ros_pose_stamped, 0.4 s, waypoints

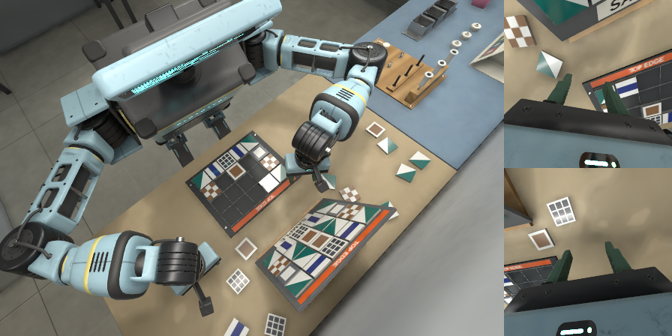R 536 -220 87, 0 0 -100, 15 -99 0, 62. L 475 151 68, 1 1 -100, -50 -87 -1, 58. Base. Camera 664 -106 774, -39 19 -90, 56 83 -7
right_pose: {position: {x: 0.5363, y: -0.2201, z: 0.0868}, orientation: {x: 0.997, y: 0.076, z: 0.001, w: 0.000}}
right_gripper: {position: 0.0616}
left_pose: {position: {x: 0.4746, y: 0.1507, z: 0.0676}, orientation: {x: -0.966, y: 0.257, z: -0.004, w: 0.005}}
left_gripper: {position: 0.0584}
base: {forward: 0.0000, left: 0.0000, turn_left: 0.000}

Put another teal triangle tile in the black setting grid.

right_pose: {position: {x: 0.5864, y: -0.1791, z: 0.0595}, orientation: {x: 0.995, y: 0.099, z: 0.000, w: 0.000}}
left_pose: {position: {x: 0.5075, y: 0.2087, z: 0.0531}, orientation: {x: -0.933, y: 0.361, z: -0.004, w: 0.004}}
left_gripper: {position: 0.0620}
